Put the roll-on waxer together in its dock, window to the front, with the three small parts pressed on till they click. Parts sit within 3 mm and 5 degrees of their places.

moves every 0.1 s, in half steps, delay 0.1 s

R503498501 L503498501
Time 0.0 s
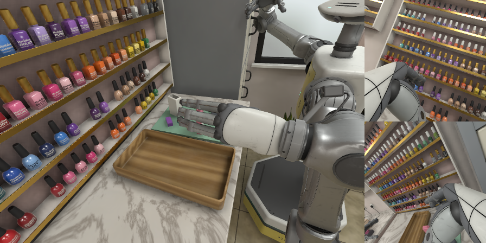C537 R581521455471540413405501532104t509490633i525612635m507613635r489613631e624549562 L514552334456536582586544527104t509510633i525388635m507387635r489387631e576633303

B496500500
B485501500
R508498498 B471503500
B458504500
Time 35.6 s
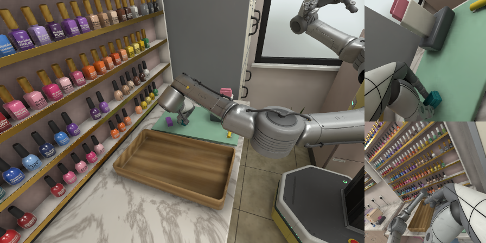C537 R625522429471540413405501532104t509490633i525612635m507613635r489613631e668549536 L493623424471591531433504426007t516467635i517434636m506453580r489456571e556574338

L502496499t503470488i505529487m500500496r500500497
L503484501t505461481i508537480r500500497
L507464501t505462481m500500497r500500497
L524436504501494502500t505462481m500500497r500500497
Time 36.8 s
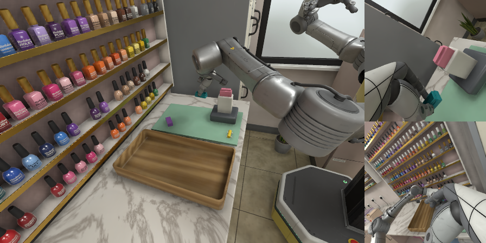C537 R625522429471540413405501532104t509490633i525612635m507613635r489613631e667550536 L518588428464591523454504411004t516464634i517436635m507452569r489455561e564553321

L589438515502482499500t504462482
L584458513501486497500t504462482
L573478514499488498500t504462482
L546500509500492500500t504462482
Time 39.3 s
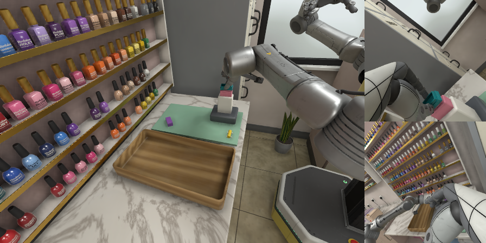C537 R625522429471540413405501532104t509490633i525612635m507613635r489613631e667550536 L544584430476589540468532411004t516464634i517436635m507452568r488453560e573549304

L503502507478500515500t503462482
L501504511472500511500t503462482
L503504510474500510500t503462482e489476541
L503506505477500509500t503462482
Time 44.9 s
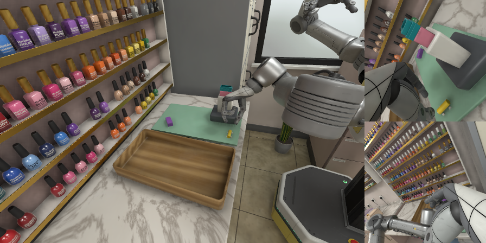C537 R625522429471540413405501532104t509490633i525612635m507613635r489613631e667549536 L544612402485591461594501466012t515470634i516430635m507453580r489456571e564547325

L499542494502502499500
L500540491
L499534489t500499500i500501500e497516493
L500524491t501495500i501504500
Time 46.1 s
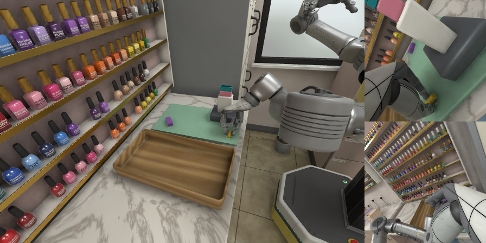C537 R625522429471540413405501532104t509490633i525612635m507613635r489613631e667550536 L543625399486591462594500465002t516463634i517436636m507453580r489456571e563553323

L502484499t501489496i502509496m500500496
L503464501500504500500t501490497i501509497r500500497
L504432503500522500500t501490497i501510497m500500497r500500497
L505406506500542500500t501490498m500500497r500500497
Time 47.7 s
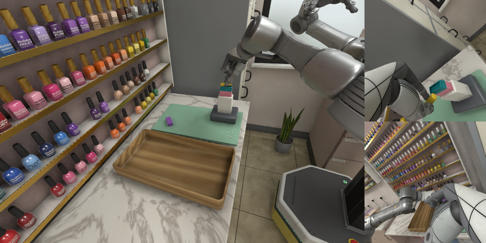C537 R625522429471540413405501532104t509490633i525612635m507613635r489613631e667550536 L541575425460592506487500401001t517461634i518438635m507452568r489454560e573537314

L497512539501530502500
L500520513500516500500
L503514501502506499500
hold
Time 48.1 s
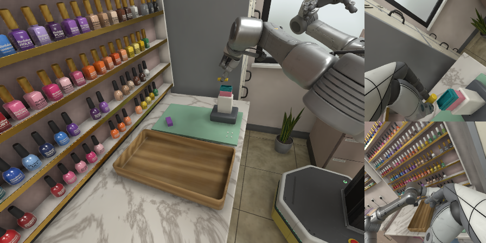C537 R625522429471540413405501532104t509490633i525612635m507613635r489613631e667549536 L540578433462592513468500405001t517461634i518438635m507452568r489454560e570539318

hold
hold
L509506496501500506500
L518512491503500512500
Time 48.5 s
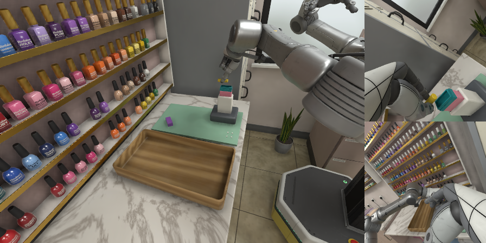C537 R625522429471540413405501532104t509490633i525612635m507613635r489613631e668550536 L540579433461591514468501405001t517461634i518438635m507452568r489454560e570539318

L520514490504500513500
L518516491506500513500
L512516497
L506512499
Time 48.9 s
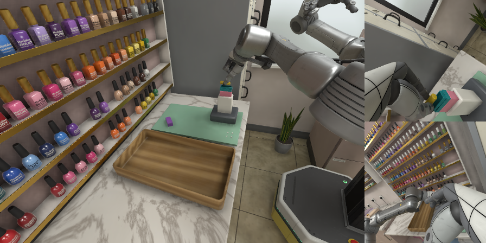C537 R625522429471540413405501532104t509490633i525612635m507613635r489613631e667550536 L543582431453587517468501405001t517461634i518438635m507452568r489454560e572541313

L508504498
L512502497
L508502498498500496500
L502504499496500491500
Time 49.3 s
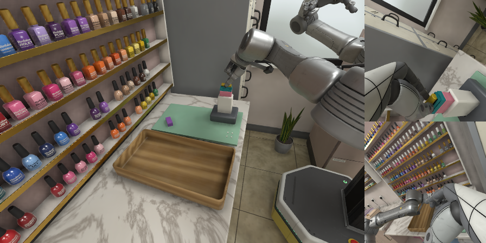C537 R625522429471540413405501532104t509490633i525612635m507613635r489613631e667550536 L545584431454587517468501405001t517461634i518438635m507452568r489454560e572541313

L496504502494500487500
L495502503494500487500t501492498i501508498
L496502502496500491500t500497499i500502499
Lt500501500i500499500
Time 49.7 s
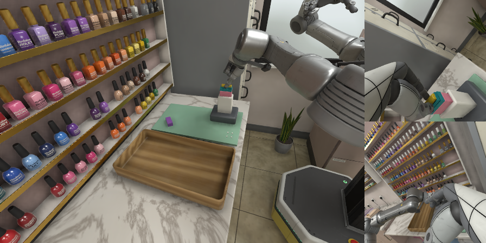C537 R625522429471540413405501532104t509490633i525612635m507613635r489613631e667550536 L544584431460591514468500405001t517462634i518437635m507452568r489454560e571541315

hold
Lt500501500i500499500
Lt500501500i500499500
Lt500503500i500497500
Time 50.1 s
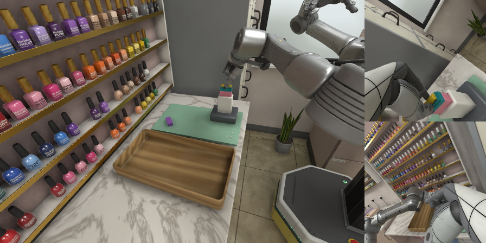C537 R625522429471540413405501532104t509490633i525612635m507613635r489613631e667550536 L544584431462591513468500405003t516463634i517436635m507452568r489454560e570541316

Lt499504500i499497500
Lt499504500i499497500
Li500499500
L503496501m500500501r500500501
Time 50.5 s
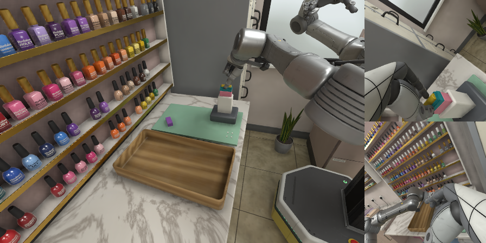C537 R625522429471540413405501532104t509490633i525612635m507613635r489613631e667550536 L544585431462592513468500405008t516467634i517432635m507452568r489454560e570541316

L503488501m500501505r500502505
L502480499i499500500r500503507
L502476499m500503505r500502507e504486505
L502476499499500498500t500499500i499501500m499500508r500500506e503486507
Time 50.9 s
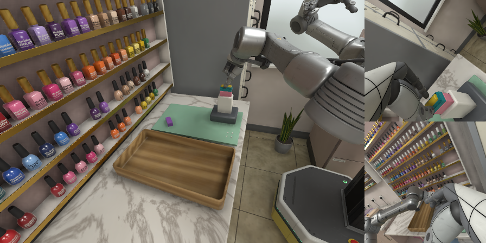C537 R625522429471540413405501532104t509490633i525612635m507613635r489613631e667550536 L544583431462592513468500405008t516467634i517432635m507453572r489456565e571540316

L501484502495502489500t501496500i501505500r500500504
L499494503491504477500
L498498505488504470500t501497500i501505500
L498498505488504470500t500497500i500505500
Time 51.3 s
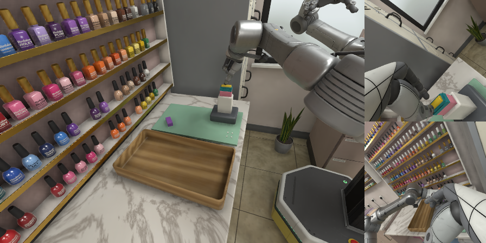C537 R625522429471540413405501532104t509490633i525612635m507613635r489613631e667550536 L544580431472596510466500406003t516464634i517437636m506453580r489457571e569539321

L502498504493504481500i500505500
Lt500497501i500505500
Lt501497501i501505500
Lt501496500
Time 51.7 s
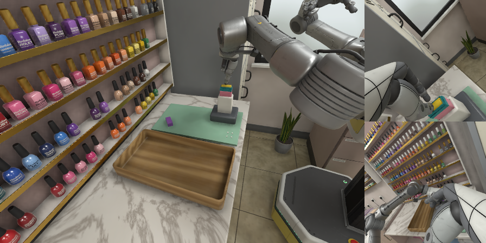C537 R625522429471540413405501532104t509490633i525612635m507613635r489613631e667549536 L544580432484599506464500407000t517461635i518442636m506453580r489457571e568539324

Lt501494500
L502502499t500496499i500503499
L501506497498500501500t501491497i501510497m500500498r500500498
L501508497t501490496i502511496m500500496r500500497
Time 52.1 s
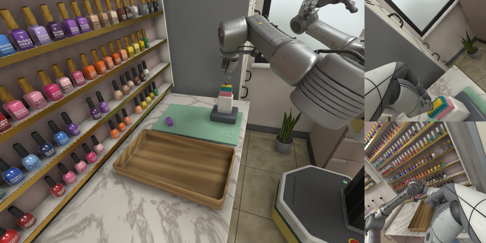C537 R625522429471540413405501532104t509490633i525612635m507613635r489613631e668550536 L544581432484598506464500407000t517457635i518444636m506453580r489457571e568540324

L502508499t501495498i501505498r500500497
L501512502m501500497r500500497
L501516502t501496499m501500497r500500497
L500520500t501493498i501508497r500499498
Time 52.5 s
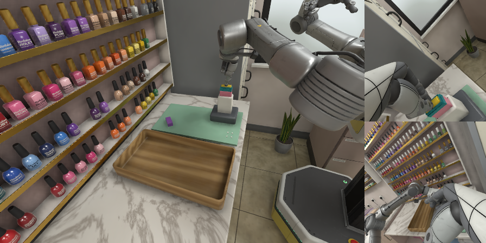C537 R625522429471540413405501532104t509490633i525612635m507613635r489613631e667549536 L544583432483598506464499407000t517457634i518445635m507453576r489457567e567540324

L500524500i501509497m500500499
L498528501t500493498i501508498
L497530499
L497530499t501493498
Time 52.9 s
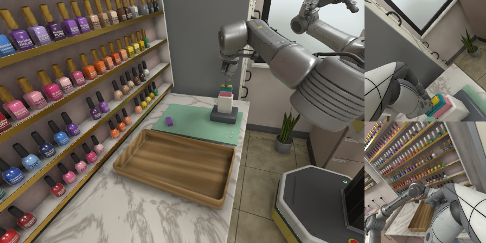C537 R626522429471540413405501532104t509490633i525612635m507613635r489613631e667550536 L544583432483598506464500407000t517457634i518445635m507453574r489456566e567541324

Lt501493498i501506498m500500501r500500501
hold
Lt501491498i501508497
L497526499t501491498i501507497
L492506497t500497499i500500499m500500501r500500501e500496504
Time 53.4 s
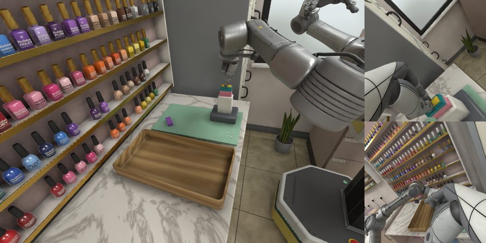C537 R625522429471540413405501532104t509490633i525612635m507613635r489613631e667550536 L544583432483598506464499407000t517458634i518447635m507453575r489456567e567541324

L481486498499496498500t499508500i499487501m500500504r500501503
L450490497502478499500t498515500i498478501m500500505r500501504
L427502495504458500500t497515500i498479499
L423514493506446499500r500500502
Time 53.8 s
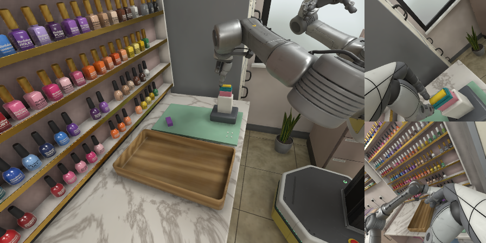C537 R625522429471540413405501532104t509490633i525612635m507613635r489613631e667550536 L534582432483599504479500402014t515471635i517428636m507453580r489457570e567540325

L430518494506440499500i499496500e502496499
L438520496506438499500e504490503
L442520499507438501500
L445520497505438502500
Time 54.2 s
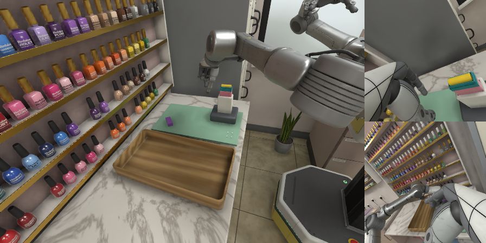C537 R625522429471540413405501532104t509490633i525612635m507613635r489613631e667549536 L521586431484599501517504402020t514474634i516424636m507453580r489457571e568539325

L447520496504438500500
L448520498504438500500
L449520500503436501500
L451520499500436500500e488502548
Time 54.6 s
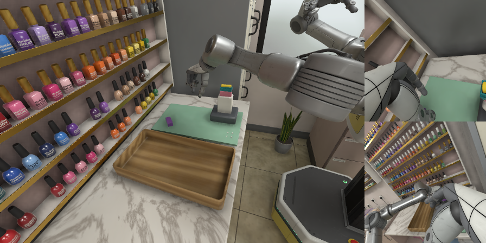C537 R625522429471540413405501532104t509490633i525612635m507613635r489613631e668549536 L510591430486599497559506419020t514475634i516424636m507453580r489457571e567539328

L451520499500438500500e489498556
L450520497500438500500
L448520498498436501500
L446524499496436500500
